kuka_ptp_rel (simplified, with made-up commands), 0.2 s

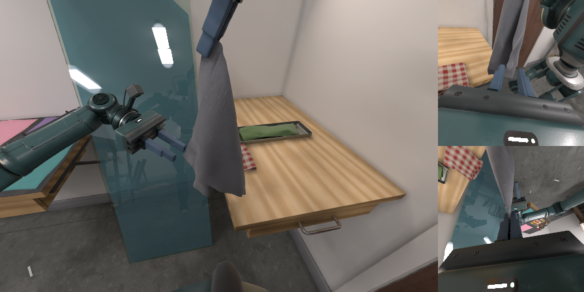R joints 120 20 -69 87 115 -90 -170, 400 30 1219, 17 46 -87, -93 36 0, 2. L joints 66 50 -59 92 144 -82 -74, 418 115 1005, -38 -87 -31, -92 40 1, 28. Torso joints 316. Base. Head 2 38. Camera 116 3 1257, 79 3 -61, 4 -100 0

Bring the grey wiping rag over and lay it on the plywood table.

R: PTP_REL {A1 0.03, A2 -0.05, A3 0.00, A4 -0.08, A5 0.01, A6 -0.03, A7 -0.01}
R: GRIP(2.9)
L: PTP_REL {A1 -0.62, A2 -0.32, A3 -0.03, A4 1.21, A5 -0.45, A6 1.64, A7 0.39}
